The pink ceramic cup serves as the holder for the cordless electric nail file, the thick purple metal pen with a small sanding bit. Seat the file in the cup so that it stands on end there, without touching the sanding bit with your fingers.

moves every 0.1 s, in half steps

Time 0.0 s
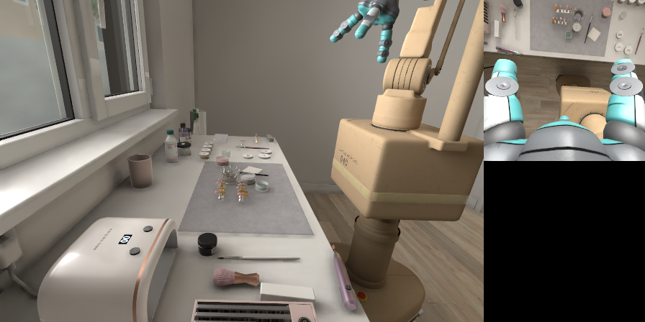C519 R581479434459591500538517591133t500420620i570540620m430540620e676420514

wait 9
R497502499
R483510496503492498500t500504500i497498500m503498500
R466522491507484496500t500507500i494496500m506496500
R448538481510476494500t500510500i491495500m509495500
R438548473512470493500t500511499i491495499m509495499
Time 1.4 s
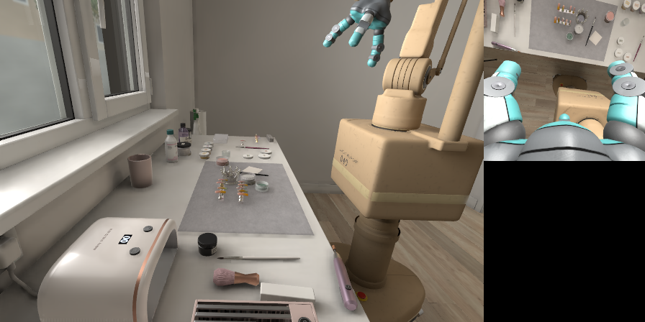C519 R575483432462592500528512595126t500426620i564537620m436537620e672415506

R437554464514466491500t500511499i491495499m509495499
R443556458514466491500t500511499i491495499m509495499
R450560454512466493500t500511500i491495500m509495500
R456560449512466493500t500511500i490494500m510494500
R462562444512464493500t500512500i489494500m511494500
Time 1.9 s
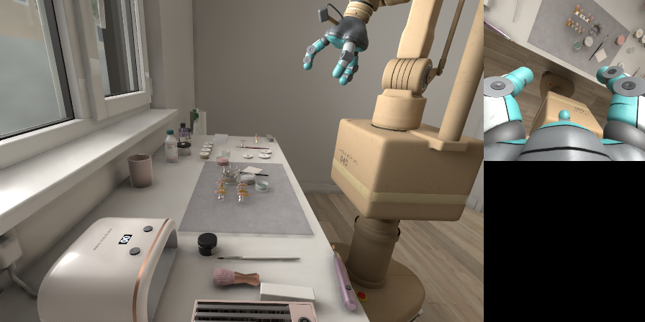C519 R561497422468595500501500600099t500441619i552530619m448530619e652408486

R468564438511464491500t500512499i490494500m510494500
R473566434509466492500t500512496i490494497m510494497
R478566431509466492500t500512494i490494495m510494495
R482568431509464492500t500511493i490494493m510494493
R486568426508464490500t500511493i490494492m510494492
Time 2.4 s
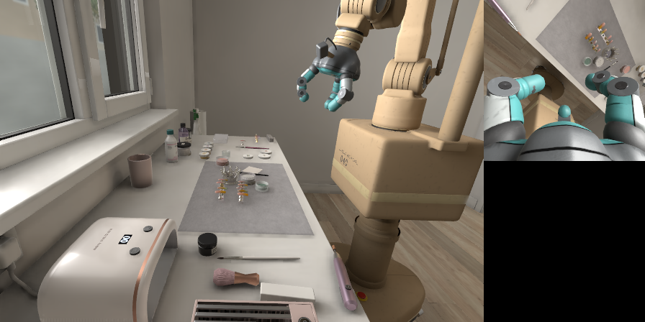C519 R553517403475597501466490593062t500460614i536521615m464521615e631411466

R491568425508464490500t500511495i490494494m510494494
R494568426506464491500t500500499i498499499m502499499
R499570427506464491500t500504497i494496496m506496496
R502570428506464491500t500502500i498499499m502499499
R505568429506464491500t500505500i497498499
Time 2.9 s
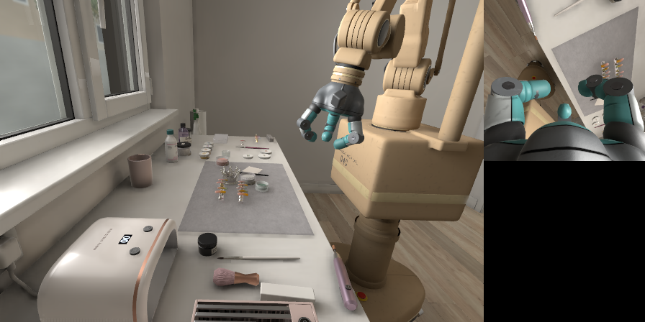C519 R552535384483599501437488576042t500468609i527516609m473516609e616421446

R507568429505464490500t500501500i499499499m501499499
R511568431504464491500t500505496i492495495m508495495
R512566433504462491500t500501500i499499500m501499500
R515566438504464491500t500501500i499500500m501500500
R516564443502464492500t500504498i496498498m503498498
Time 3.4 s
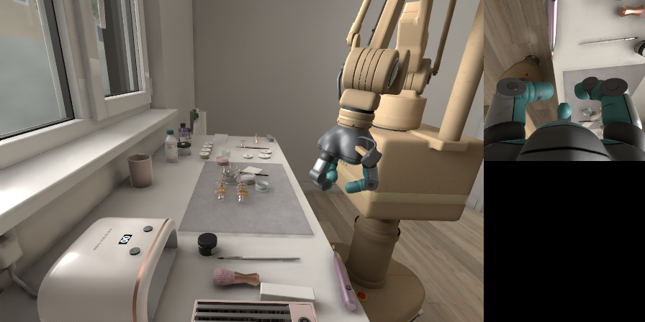C519 R555554366491600501414491551035t500472609i524514608m476514608e607435429

R516558450502466492500t500500501i500500501m500500501
R515550460502470492500t500502498i496498498m504498498
R511538469501478494500t500498502i502501502m498501502
R509526480500484496500
R505512492499490498500t500498502
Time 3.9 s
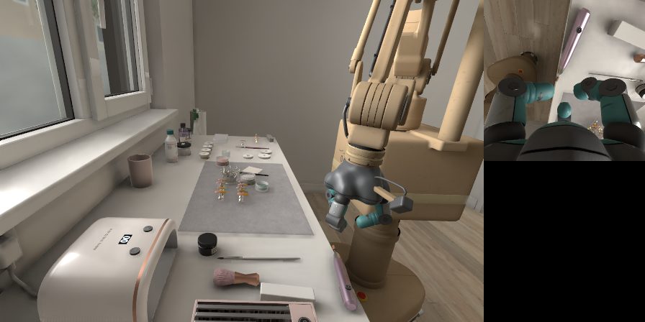C519 R558566356496600501404496528033t500473609i523513608m477513608e604446420

R502504499
hold
hold
R495516503
R492534505
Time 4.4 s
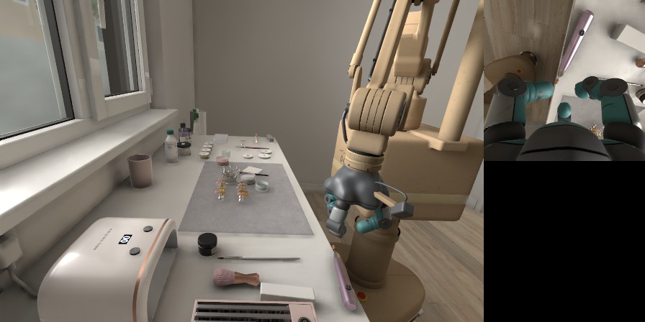C519 R558569356496600501404496527035t500472610i524514609m475514609e604447419

R490552506500502500500
R493562507
R494566506
R498564504
R499552503
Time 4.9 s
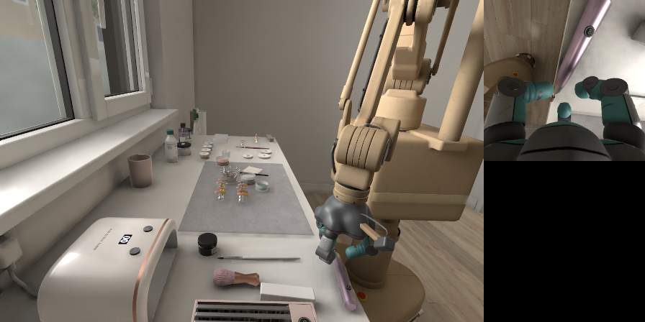C519 R556585357496600501404496528035t500472610i524514609m475514609e599459414

R500540500
R500526500
R500518500
hold
hold
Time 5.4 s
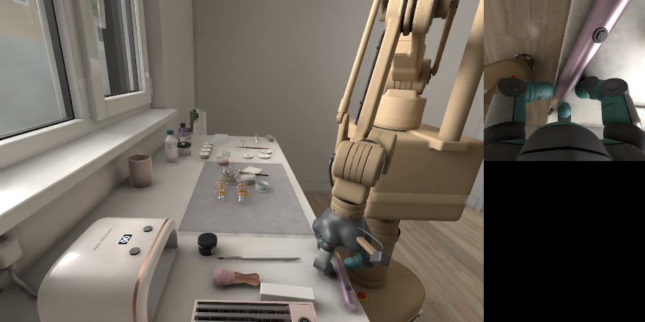C519 R556591357496600501404496528035t500472610i524514609m475514609e598464412

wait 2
Ri493496501
hold
Ri493496500
Ri493496500
Ri493496500
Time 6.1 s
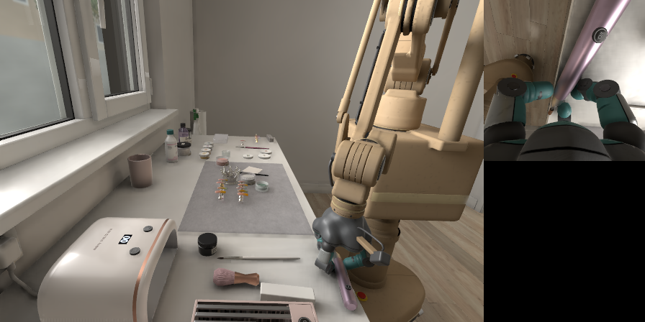C519 R556590357496600501404496528030t500472610i517510610m475514609e598464412

Ri493496499
Ri493496499
Ri493496499
Ri493496498
Ri493496498
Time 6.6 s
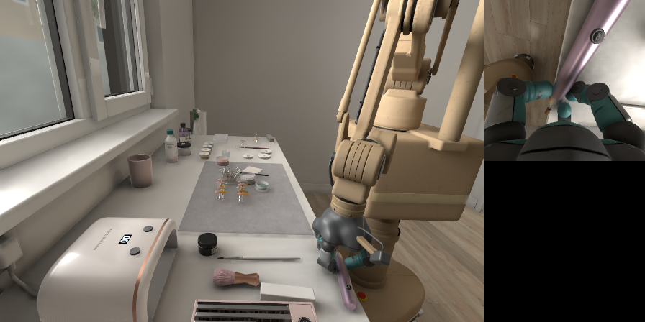C519 R556590357496600501404496528025t500471610i510506611m475514609e598464412

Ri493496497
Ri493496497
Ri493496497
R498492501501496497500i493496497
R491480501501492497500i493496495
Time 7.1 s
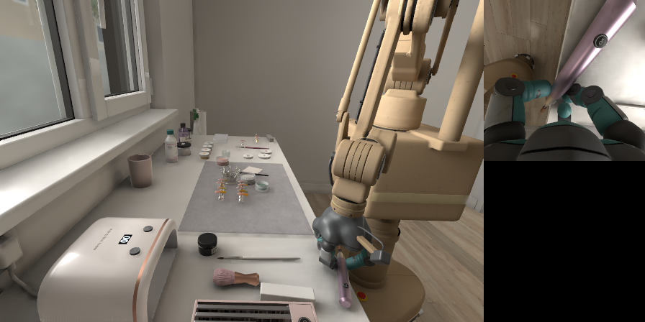C519 R556590357497600501404497527024t500468611i506503612m475514609e598463413

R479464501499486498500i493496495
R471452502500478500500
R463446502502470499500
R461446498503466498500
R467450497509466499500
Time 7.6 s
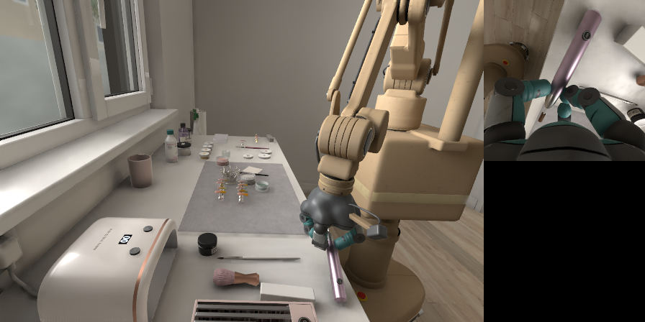C519 R549579357498600501400498508022t500468611i503502611m475514609e596458417

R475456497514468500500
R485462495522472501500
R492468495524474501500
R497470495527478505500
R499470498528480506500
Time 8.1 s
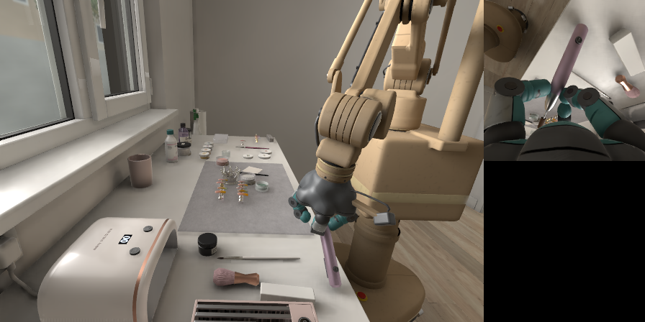C519 R544568356495598520402499480021t500468611i503502611m475514609e598458415

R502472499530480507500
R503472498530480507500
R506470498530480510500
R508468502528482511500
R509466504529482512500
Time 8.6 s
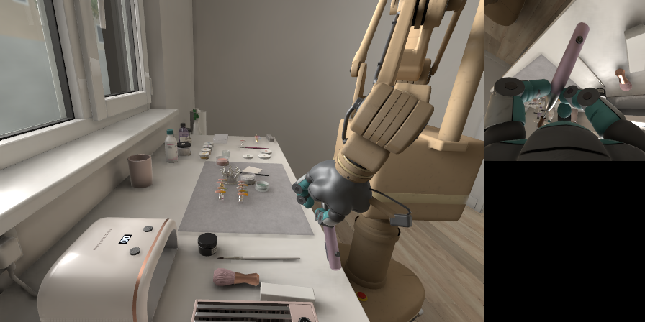C519 R545561356483589543407500462021t500468611i503502611m475514609e603461411

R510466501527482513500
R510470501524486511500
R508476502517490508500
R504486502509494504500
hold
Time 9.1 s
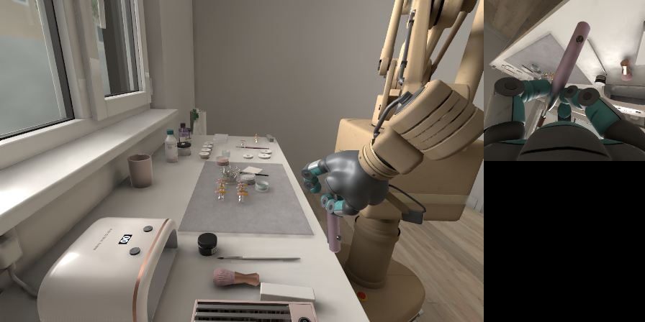C519 R547554356470578555412500452021t500468611i503502611m475514609e607461408

hold
hold
R491484508499496503500
R480468517502490506500
R464452532501486509500
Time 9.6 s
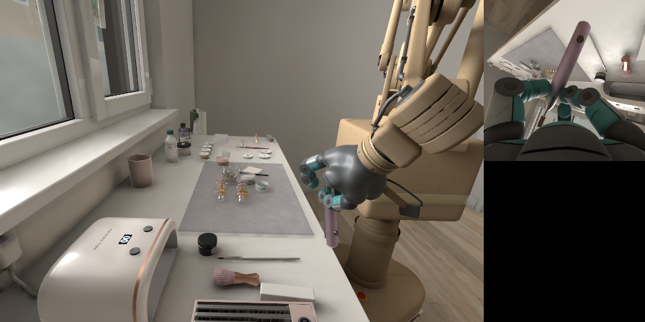C519 R545551358467577554414499449021t500468611i503502611m475514609e607458409

R447444543499482510500
R433442554500480512500
R424448560500480512500
R420456565500482512500
R417462567502482511500
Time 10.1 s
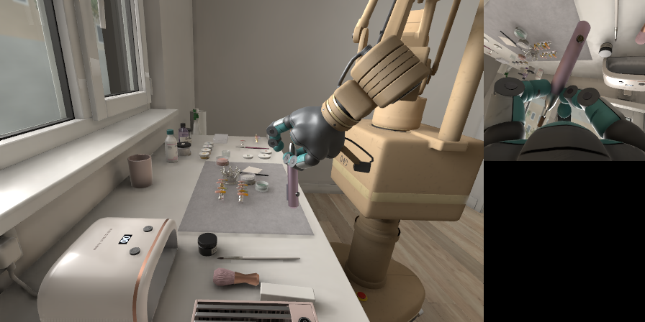C519 R527538372451573547424491435021t500468611i503502611m475514609e605445420

R415468568501482509500
R414474566499482510500
R413480569499484510500
R413482569499484510500
R412486567499484510500
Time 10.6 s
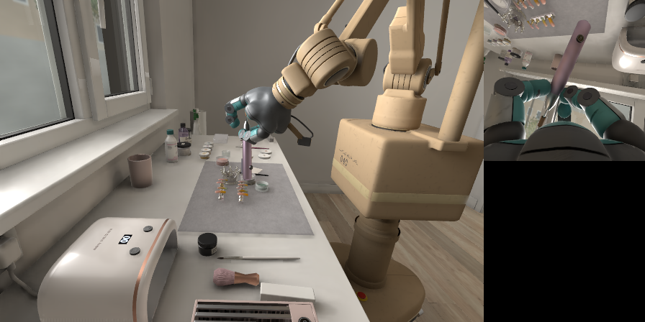C519 R507532388440569540435486426021t500468611i503502611m475514609e599439432

R413488569499486510500
R412490570499486510500
R412492570498486508500
R412496570498484508500
R412498570498484508500
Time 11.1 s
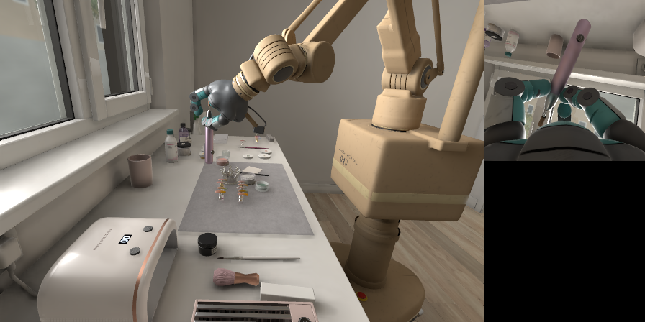C519 R482529407429564530448481417021t500468611i503502611m475514609e591438442

R411500568499486510500
R411502568499486510500
R412504570498484508500
R412506570498484508500
R413508569498484508500
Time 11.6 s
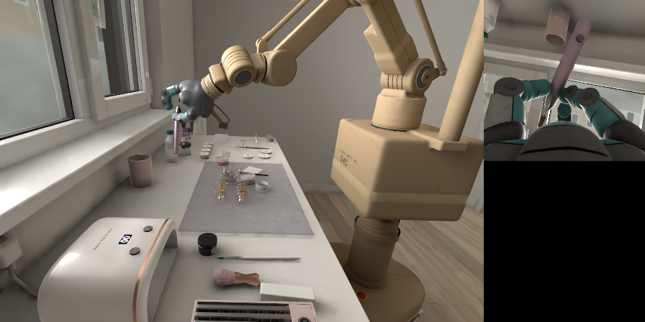C519 R461530423422559520460477411021t500468611i503502611m475514609e581442451

R414510566496484509500
R422510561496486509500
R436510552498488508500
R452510537499490506500
R467506526498492504500
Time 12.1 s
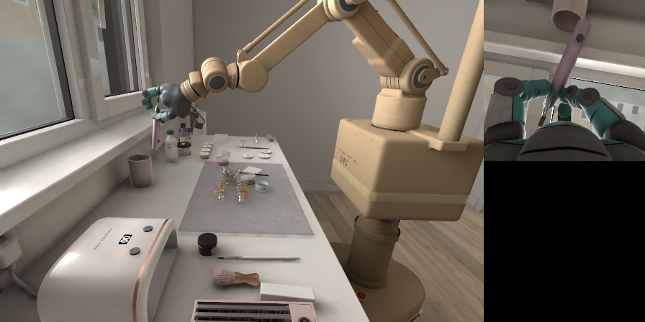C519 R440533439416554508473473407021t500468611i503502611m475514609e572450460

R482502513
hold
hold
hold
R490500504
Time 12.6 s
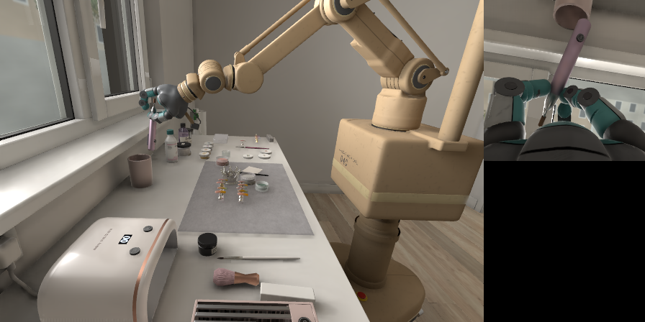C519 R438533441415553506475472407021t500468611i503502611m475514609e571452461

R479502508
R467508516
R462516519498500501500
R467528516
R477540512497502499500
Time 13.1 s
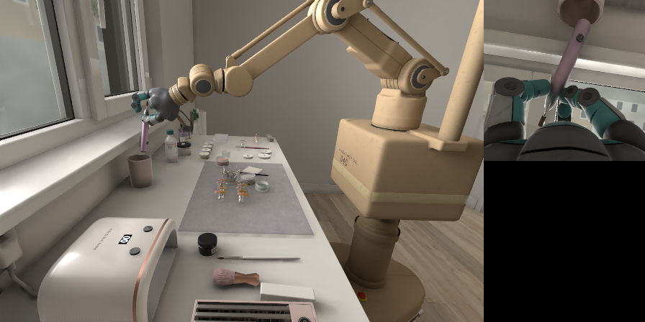C519 R430537444415553506475471407021t500468611i503502611m475514609e567459462

R489548505
R498552501
R502552499
R502552496
R500552496
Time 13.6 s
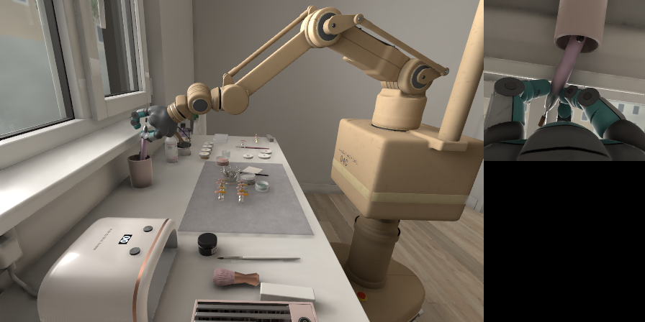C519 R428550445415553506475470408021t500468611i503502611m475514609e562469462

R500550496
R499542498
R499534498
R499524498
R499518498
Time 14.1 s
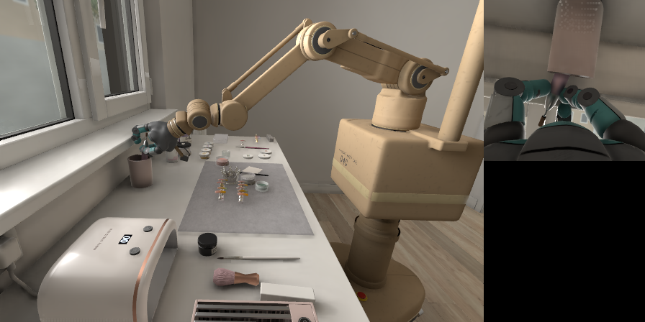C519 R428561444415553506475470408021t500468611i503502611m475514609e560477461

R500514500
R498510501
R500504500
R500502500
hold
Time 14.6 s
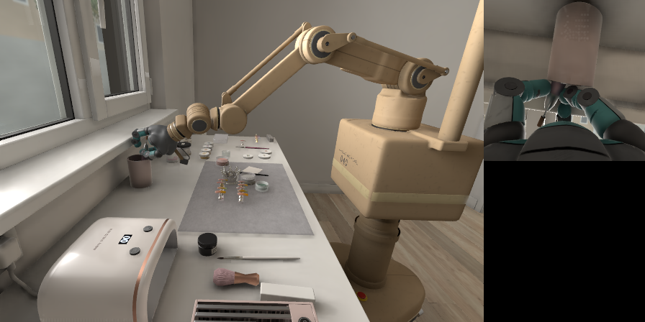C519 R427563444416553506475470408021t500468611i502501611m475514609e560480461

hold
hold
hold
hold
hold
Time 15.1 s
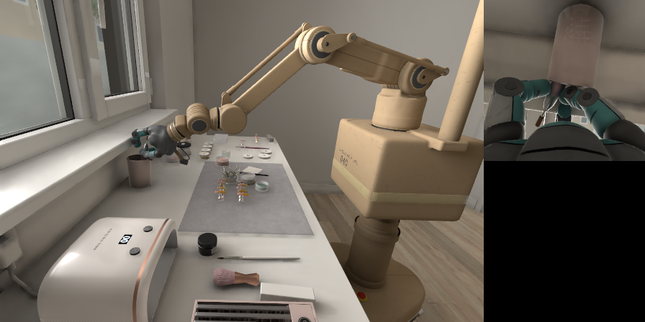C519 R427564444416553506475470408021t500468612i502501610m475514609e559480461

hold
hold
hold
Rt500488504i499500500
Rt500479505
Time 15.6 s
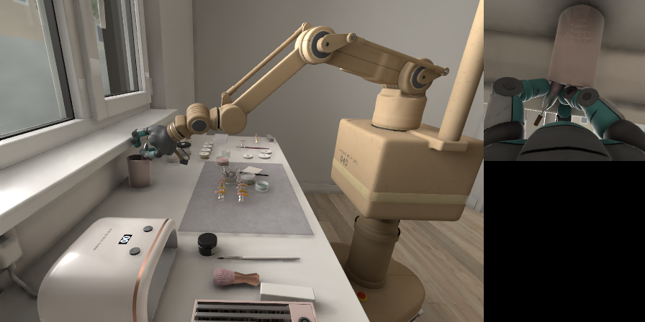C519 R427564444416553506475470408024t500463613i502501610m475514609e559480461

Rt500472504
Rt500489502
Rt500505499
Rt500513499
Rt500511498
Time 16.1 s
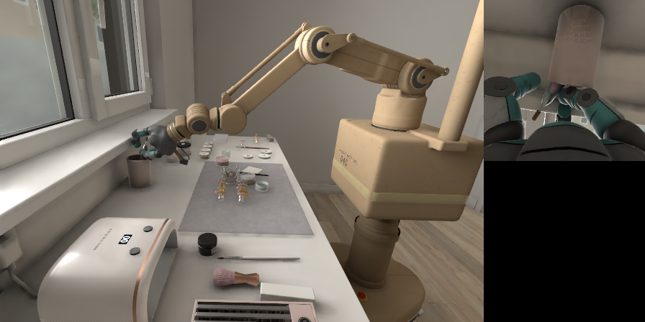C519 R427564444416553506475470408030t500454616i502501611m475514609e559480461

hold
Rt500503499
hold
hold
R511492498t500510495i520511501m497502501
R522482498t500506495i538522493m494503501
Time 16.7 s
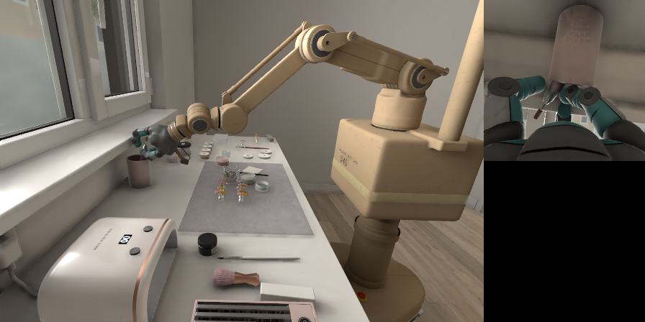C519 R428563444416553506475470408029t500463613i507504611m474515609e560479461

R537468495t500501499i543525494m492505504
R548458493t500495503i526515502m492505505
R557446493499500491500i510506506
R562438494498500482500i499500506
R563436496499500472500i497498504
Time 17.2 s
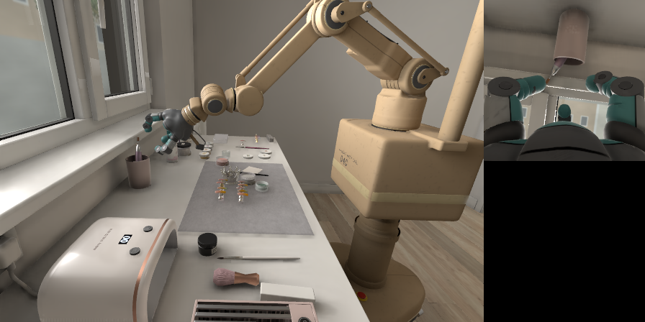C519 R442550442420560506472472408061t500460615i537522613m466520614e566460460

R560436498498500466500
R556438498499500468500
R549442500498500475500
R538454500499500484500
R526466500499500491500
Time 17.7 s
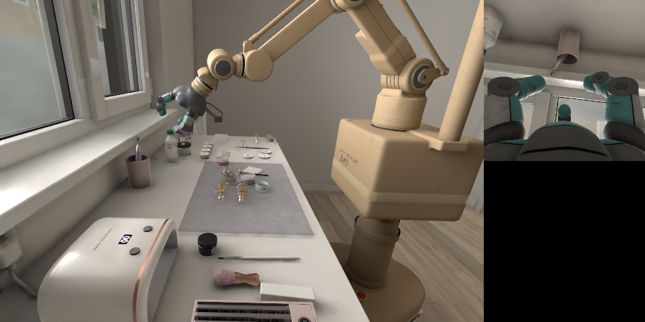C519 R454537442435576505467477408060t500460615i535520615m466520615e577443462

R513482499
R504494500
hold
hold
hold
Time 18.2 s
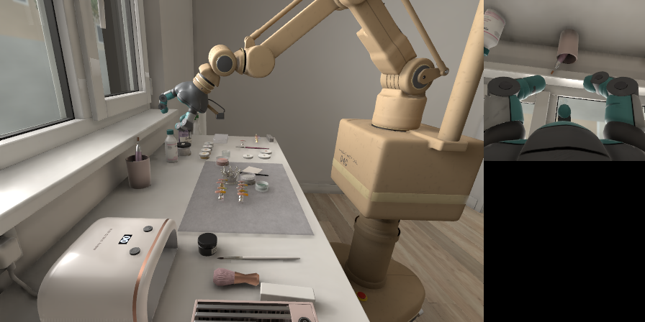C519 R456535442436577505466478408060t500460615i535520615m466520615e578441463

hold
hold
hold
hold
hold
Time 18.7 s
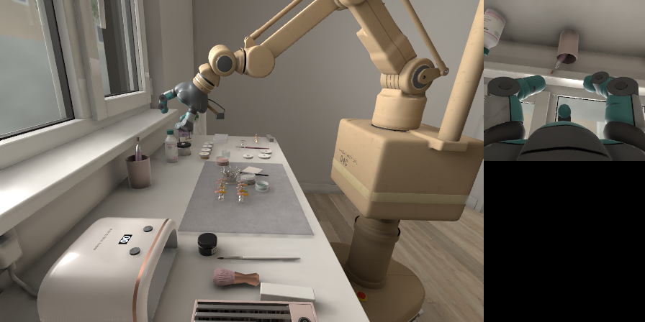C519 R456535442436577505466478408060t500460615i535520615m466520615e578441463

done
